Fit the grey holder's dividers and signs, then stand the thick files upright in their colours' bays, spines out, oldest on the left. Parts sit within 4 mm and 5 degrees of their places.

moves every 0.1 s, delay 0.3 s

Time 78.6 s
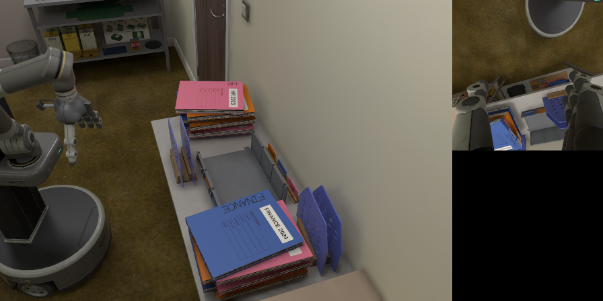C542 R384704486500600500504500600152t500408676i530590678m500590678r470590678e298679506

hold
R500499500
R500495500e500495500
R500490500e500490500
R500486500e500486499
R500483500e500482499
R500479500e500479501
R500475500e502478503
R500475500e503478503
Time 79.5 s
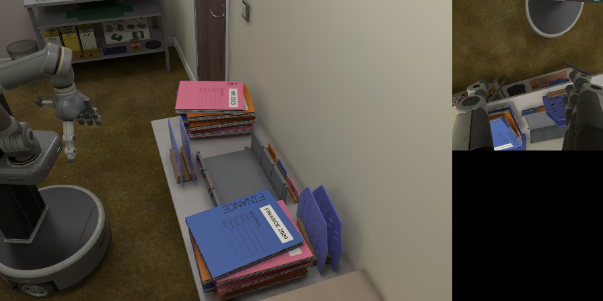C542 R384699486500600500504500600152t500408676i530590678m500590678r470590678e298675506

R500477500e502479502
R500480500e500480500
R500481500e499480499
R500480500e500480499
R500479501e500480500
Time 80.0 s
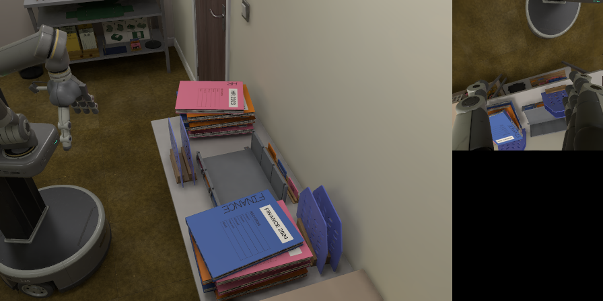C542 R384686485500600500504500600152t500408676i530590678m500590678r470590678e299663507

R500480501e500480500
R500480500e500480501
R500481499e500480500
R500480500e500480500
R500480500e500480500
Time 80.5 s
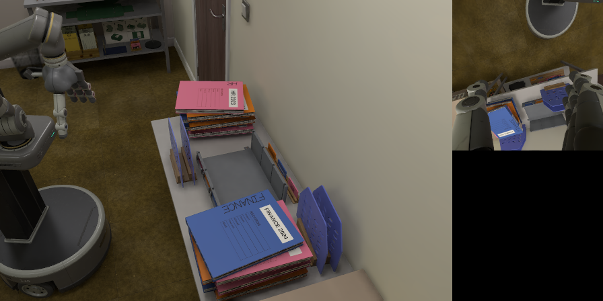C542 R384675486500600500504500600152t500408676i530590678m500590678r470590678e299651507

R500479500e500480500
R500481500e499480499
R500481501e499480499
R500480500e500480499
R500479500e500480500
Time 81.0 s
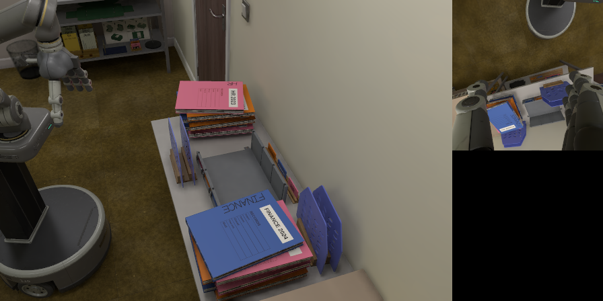C542 R384664485500600500504500600152t500408676i530590678m500590678r470590678e299640507

R500480500e500480500
R500479500e500480501
R500480500e500480500
R500481500e500480500
R500481500e500480500
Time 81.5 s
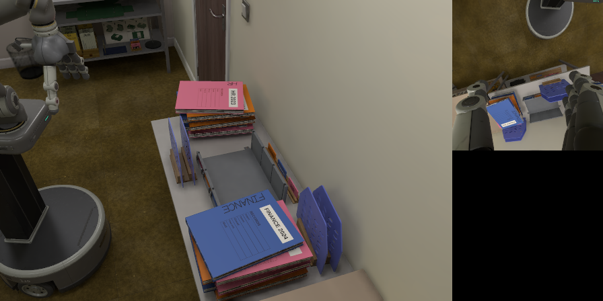C542 R384653486500600500504500600152t500408676i530590678m500590678r470590678e299629507

R500482500e499481498
R500486501e496482495
R500491500e497487496
R500496499
hold
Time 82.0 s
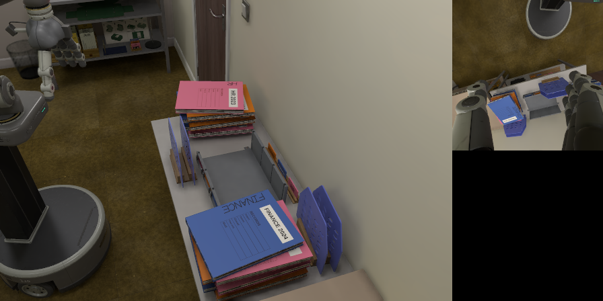C542 R384642486500600500504500600152t500408676i530590678m500590678r470590678e298618507

hold
hold
hold
hold
B500500498
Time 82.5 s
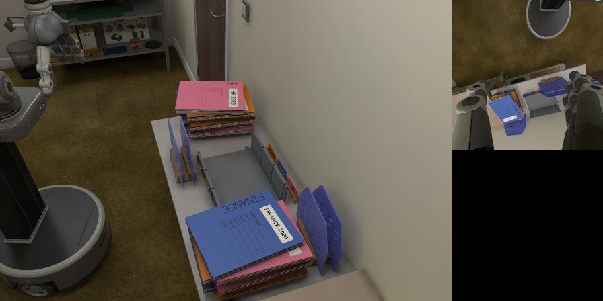C542 R384640486500600500504500600152t500408676i530590678m500590678r470590678e298615506

B500500493
B500500485
B500500478
R499500499 B500500472
B500500466
B500500460
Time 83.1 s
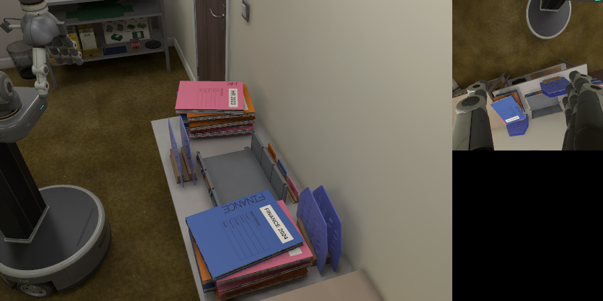C542 R382640482500600500508500600152t500408676i530590678m500590678r470590678e297615505

B500500455
B500500450
B500500444
B500500439
R499499499 B500500435
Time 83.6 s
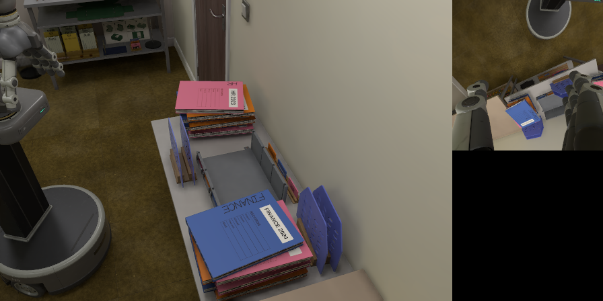C542 R369640465500600500522500597152t500408676i530590678m500590678r470590678e289615502

B500500431
B500500427
B500500424
B500500422
B500500420
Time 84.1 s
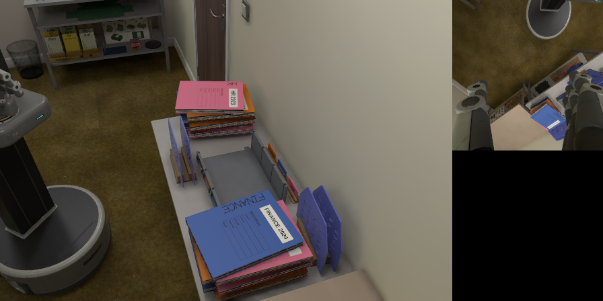C542 R344640442500600500546500589152t500408676i530590678m500590678r470590678e276615497

B500500419
B500500418
B500500418
B500500418
B500500419
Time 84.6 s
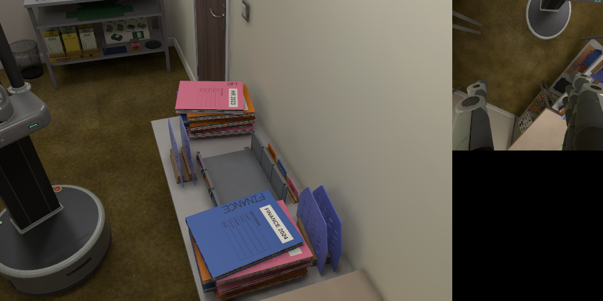C542 R306640424500600500571500570152t500408676i530590678m500590678r470590678e259615497

B500500420
B500500421
B500500424
B500500427
B500500431
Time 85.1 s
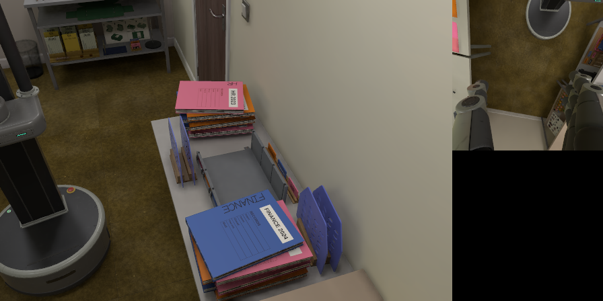C542 R263640418500600500589500545152t500408676i530590678m500590678r470590678e241615502

B500500435
B500500439
B500500444
R501500500 B500500449
B500500454
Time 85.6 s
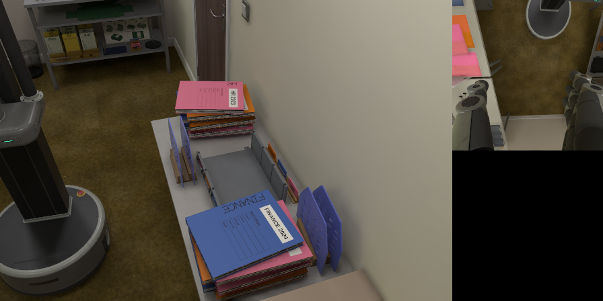C542 R227639423500600500598500519152t500408676i530590678m500590678r470590678e228615511

B500500460
B500500467
B500500473
R501500500 B500500479
B500500485
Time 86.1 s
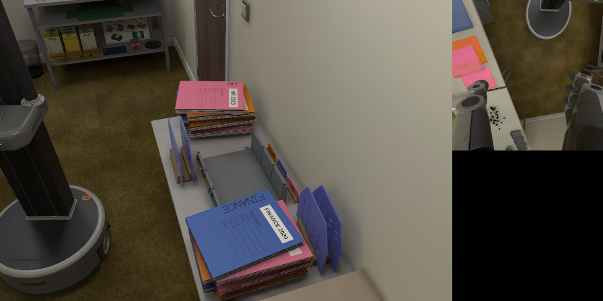C542 R204640433500600500600500501152t500408676i530590678m500590678r470590678e220615519

R501500499 B500500492
B501500499
B504500505
R500500500 B509500512
B515500519
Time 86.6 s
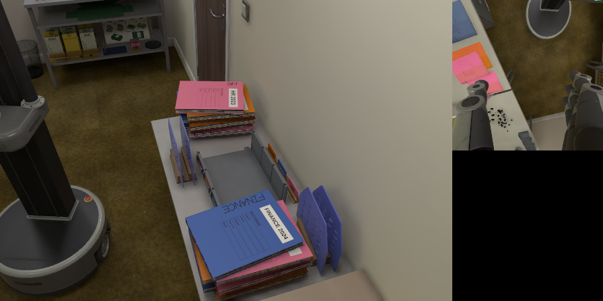C542 R197640436500600500600500495152t500408676i530590678m500590678r470590678e218615522

B520500525
B524501531
R501500500 B529501537
R502500499 B534501541
B538502547
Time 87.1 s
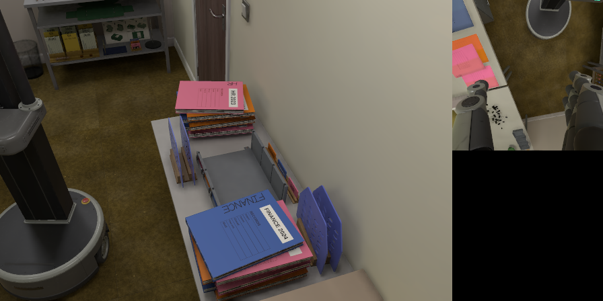C542 R204640425500600500600500502152t500408676i530590678m500590678r470590678e219615514

B542502553
B546502556
B550503560
B553503566
R502500499 B556504568
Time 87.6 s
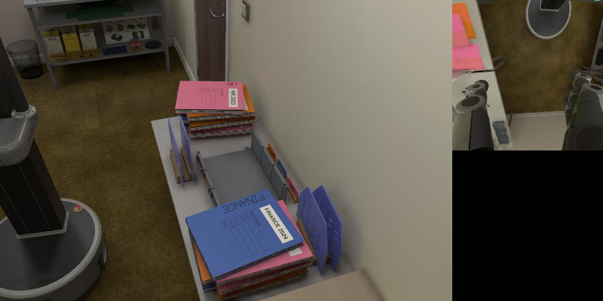C542 R230640395500600500598500520152t500408676i530590678m500590678r470590678e228615486

B558504572
B561504574
B563505576
B564505579
B565505579
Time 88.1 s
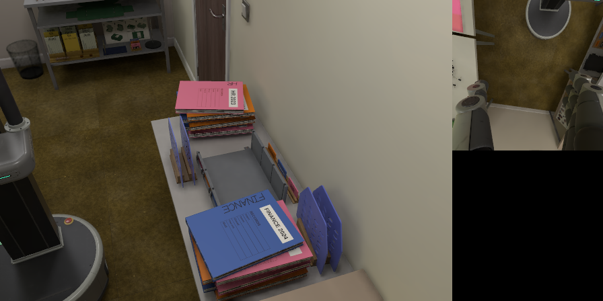C542 R276640360500600500589500545152t500408676i530590678m500590678r470590678e249615449

B566505580
B567506582
B567506582
B566506579
B564505577
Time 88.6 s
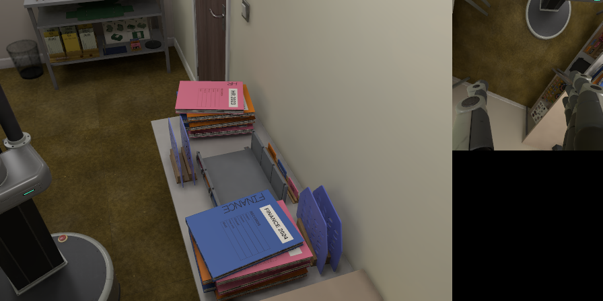C542 R340640336500600500571500571152t500408676i530590678m500590678r470590678e286615413

B564505577
B563505576
B561505574
B558505570
B555505567
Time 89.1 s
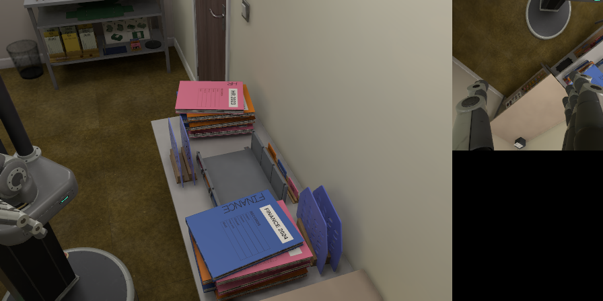C542 R408640334500600500545500589152t500408676i530590678m500590678r470590678e333615390

B552504562
B549504557
B545504553
B541503547
B537503540
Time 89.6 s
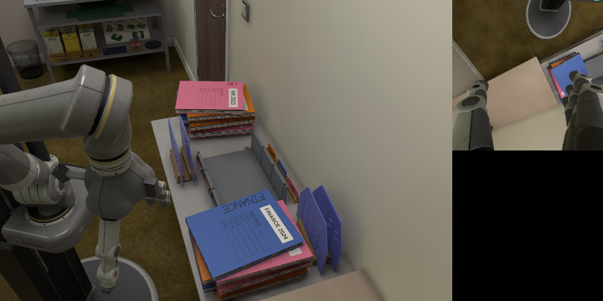C542 R465640349500600500519500598152t500408676i530590678m500590678r470590678e379615383

B533502535
R499500500 B528502528
B524501522
B519501516
R499499498 B514501512
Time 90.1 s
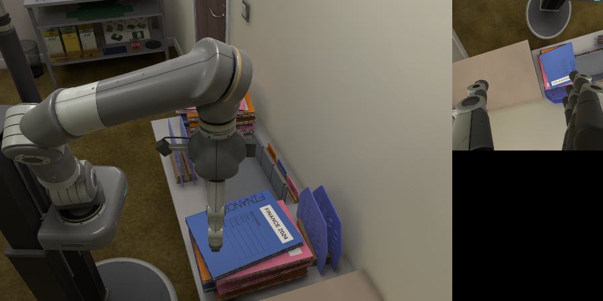C542 R501640369500600500500500600152t500408676i530590678m500590678r470590678e412615386

B508501508
B503501503
hold
hold
hold
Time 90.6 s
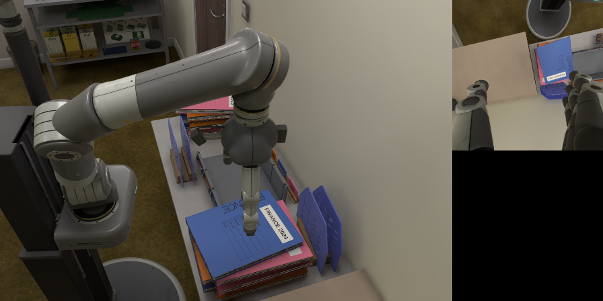C542 R512640376500600500495500600152t500408676i530590678m500590678r470590678e425614388

R496501515495498500500t500502500i500498500m500498500r500498500 B500500500
R492501530490496500500t500511500i500489500m500489500r500489500
R490501545487495501500t500512500i500488500m500488500r500488500e483486521
R491502553484495502500t500510499i500490499m500490499r500490499e488486527
R493503555483495504500t500508499i500497499m500497499r500497499e494486534
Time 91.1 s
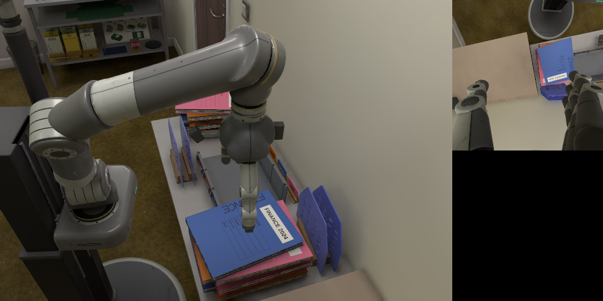C542 R511640379500600495493505600152t500409676i530588678m500588678r470588678e423613389

R494502556484494505500t500507500i500493500m500493500r500493500
R495501557486493505500t500506500i500495500m500495500r500495500
R494501555487492504500t500507500i500492500m500492500r500492500
R491502554489491504500t500507500i500495500m500495500r500495500e500493536
R489504554491490504500t500507499i500492500m500492500r500492500e499496532
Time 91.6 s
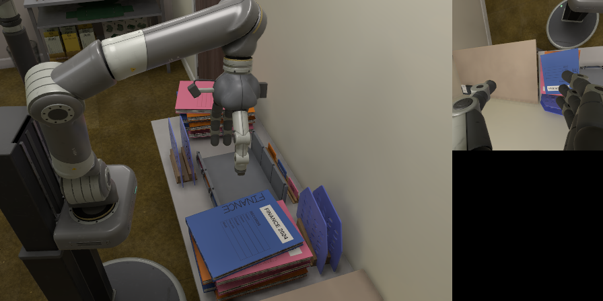C542 R506641408497594465481534592126t500425676i530573678m500573678r470573678e417606406

R488508552494488504500t500507499i500495500m500495500r500495500e497497525
R487511550497486505500t500507500i500492500m500492500r500492500e497498516
R486516547501485505500t500507500i500495500m500495500r500495500e502500502
R487521544505484506500t500507500i500492500m500492500r500492500
R489525539508484506500t500507500i500488500m500488500r500488500
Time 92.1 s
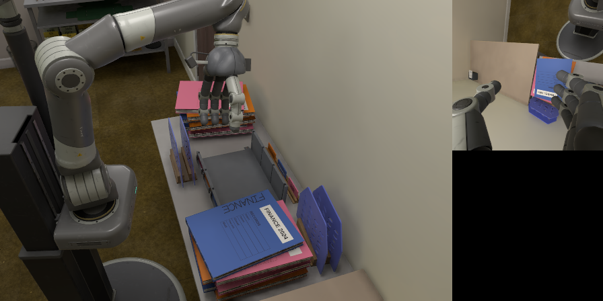C542 R501644438499585448460548578106t500435676i530564678m500564678r470564678e416602426

R490527537510484506500t500507500i500488500m500488500r500488500
R492528535511485506500t500507500i500495500m500495500r500495500
R493529536512486506500t500507500i500493500m500493500r500493500
R493530536512486506500t500507500i500490500m500490500r500490500
R493530536513485506500t500511500i500488500m500488500r500488500
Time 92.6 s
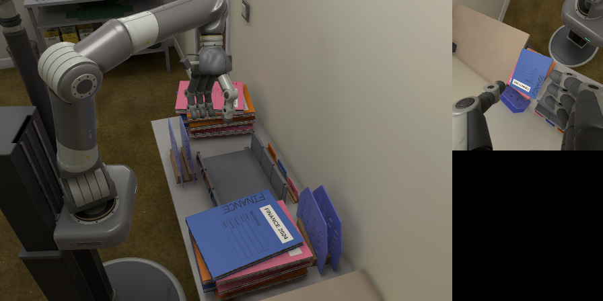C542 R494657462504590457433534566082t500444676i530549678m500549678r470549678e421603422

R492530537513485506500t500512500i500495500m500495500r500495500e535516480
R491530537512486505500t500512500i500493500m500493500r500493500e536517484
R489529538511485505500t500512500
R487528538511484505500t500512500i500492500m500492500r500492500
R485528538511484505500t500512500i500488500m500488500r500488500
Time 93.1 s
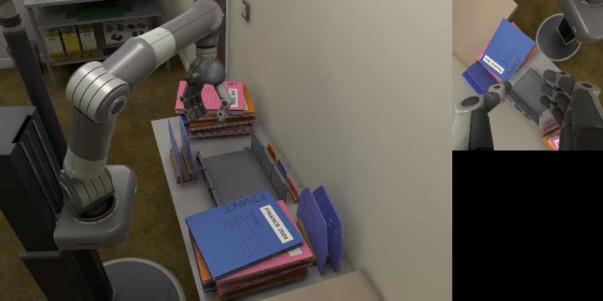C542 R489674482503597477414514549059t500457676i530539678m500539678r470539678e436609413

R484528537511484505500t500504499i500497500m500497500r500497500
R482529538510484504500t500503500i500498500m500498500r500498500
R480529538510484504500t500505500i500492500m500492500r500492500e532522506
R478529539509485503500i500489500m500489500r500489500e532522510
R479529539508486503500t500505500i500495500m500495500r500495500
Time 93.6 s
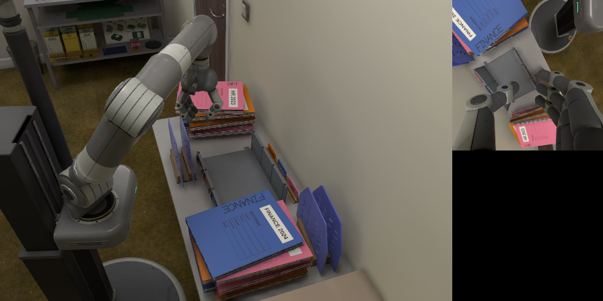C542 R480690504498600495402499522034t500471676i530528678m500528678r470528678e454618412

R480529539507487502500t500505500i500495500m500495500r500495500
R481529540505487502500t500505500
R483530541503488501500t500505498i500496499m500496499r500496499
R485532541501490500500t500502500i500499500m500499500r500499500e518518544
R488535540498490499500e515519549
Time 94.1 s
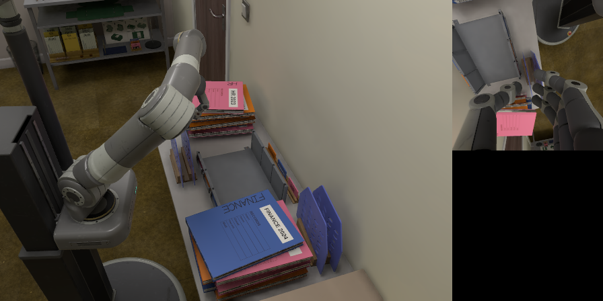C542 R468706526492600506400493493019t500477676i530519678m500519678r470519678e469627422

R492536536496491498500t500500501e509517551
R495533524497493498500
R498527512498496499500
R502515503
R502506501
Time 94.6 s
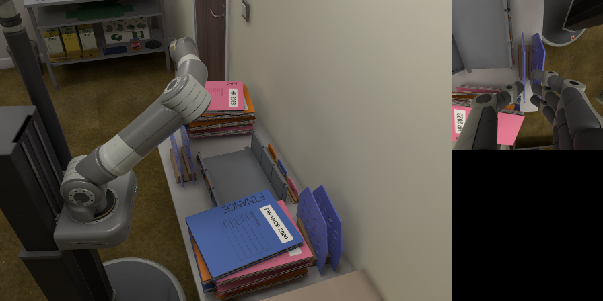C542 R460725547492600500404492474015t500480676i530518678m500518678r470518678e477636448

hold
hold
hold
R501507501
R501515502
R501517502
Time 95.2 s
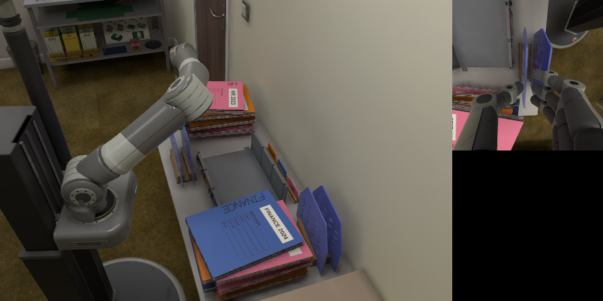C542 R460730549493600498404493472014t500480676i530518678m500518678r470518678e478640454

R500515500
R500513499
R501512500e504508502
R501507500e503506501
R500502500e501502501
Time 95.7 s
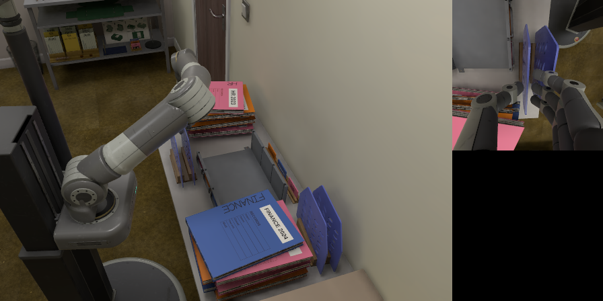C542 R461737549493600498404492472014t500480676i530518678m500518678r470518678e480643456

Re500500501
Rt500505500i500495500m500495500r500495500
hold
Rt500505500i500494500m500494500r500494500
Rt500505500i500494500m500494500r500494500
